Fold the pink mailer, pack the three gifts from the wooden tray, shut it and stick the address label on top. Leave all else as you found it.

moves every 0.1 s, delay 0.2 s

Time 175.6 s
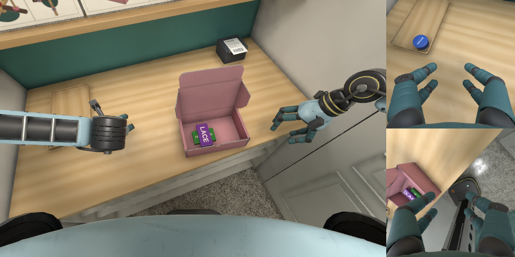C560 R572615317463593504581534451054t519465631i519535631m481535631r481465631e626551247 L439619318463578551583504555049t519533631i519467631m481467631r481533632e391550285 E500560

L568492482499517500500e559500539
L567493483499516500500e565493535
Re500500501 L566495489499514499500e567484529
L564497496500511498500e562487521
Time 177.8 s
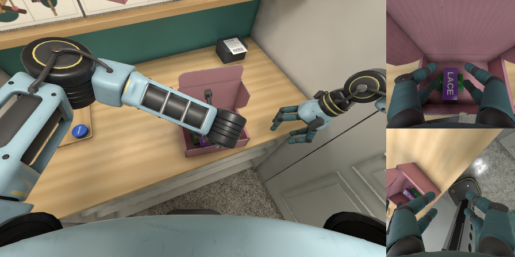C560 R572615317463593504581534451054t519465631i519535631m481535631r481465631e626551247 L509617328487579560598500521049t519533631i519467631m481467631r481533632e444550306 E500560

hold
L486500499500498499500t500506500i500494500m500495500r500506500
L472502500499495499500t500508500i500492500m500493500r500508500
L456503501499491499500
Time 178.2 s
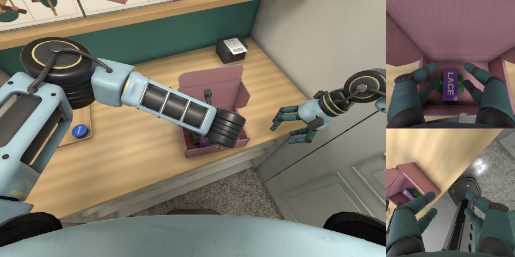C560 R572615317463593504581534451054t519465631i519535631m481535631r481465631e626551247 L507617328487579560598500522052t519534631i519466631m481466631r481534632e443550306 E500560

L446504501499489499500
L441505501499488500500
L439505502499488500500
L439505502499488500500
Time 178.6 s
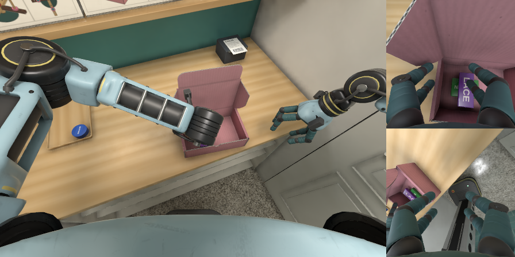C560 R572615317463593504581534451054t519465631i519535631m481535631r481465631e626551247 L490619328481580558594499533064t519540631i519461631m481460631r481540632e429549305 E500560

L439505502499487500500
L439504502499487500500
L438505502499487500500
L438505502499488499500t500499500
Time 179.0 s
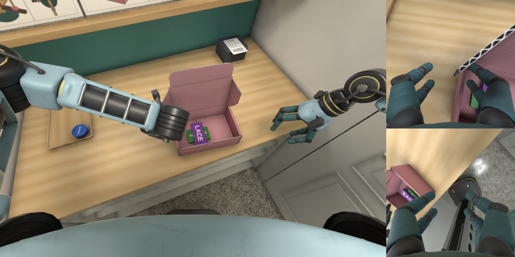C560 R572615317463593504581534451054t519465631i519535631m481535631r481465631e626551247 L469621329473580553588499547065t519542631i519460631m481460631r481540632e412548300 E500560

L439505501499488499500e458497473
L439504502499487500500t500498499e463495471
L439505502499487500500
L439505502498487500500t500498500
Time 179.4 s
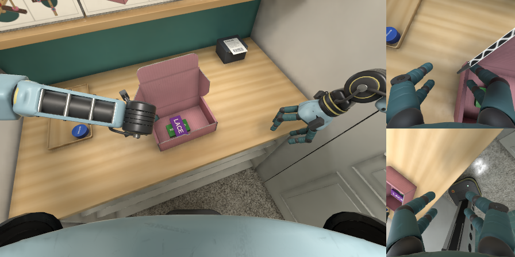C560 R572615317463593504581534451054t519465631i519535631m481535631r481465631e626551247 L444623331466581547579498561065t519541631i519460631m481460631r481540632e396547291 E500560

L439505502499488500500
L439505502499488500500
L438505502499488500500
L439505501499487499500
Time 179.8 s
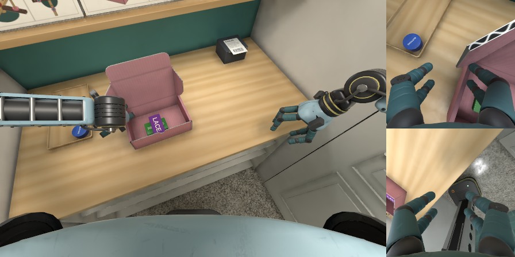C560 R572615317463593504581534451054t519465631i519535631m481535631r481465631e626551247 L422625332460583540569499572064t519540631i519460631m481460631r481541632e384547278 E500560

L439505501499487499500
L440504501499488500500
L441504502499488500500e490500478
L448504502500489500500t500501500e492499483
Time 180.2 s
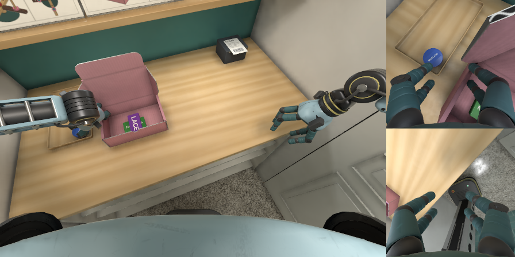C560 R572615317463593504581534451054t519465631i519535631m481535631r481465631e626551247 L400627332455584532557499582064t519540631i519460631m481460631r481541632e377548265 E500560

L458503501500491500500
L474501500r500499499
hold
hold
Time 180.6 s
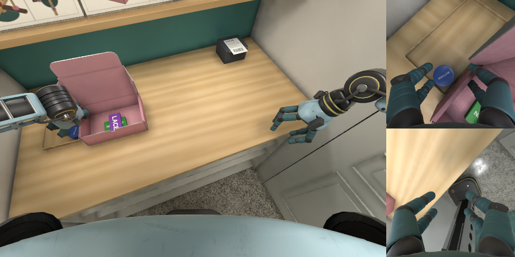C560 R572615317463593504581534451054t519465631i519535631m481535631r481465631e626551247 L387627333453584527549500587064t519540631i519460631m481460631r481542631e375548260 E500560

Lr500498500
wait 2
Lr500498500
hold
L501499499
hold
Lr500497501
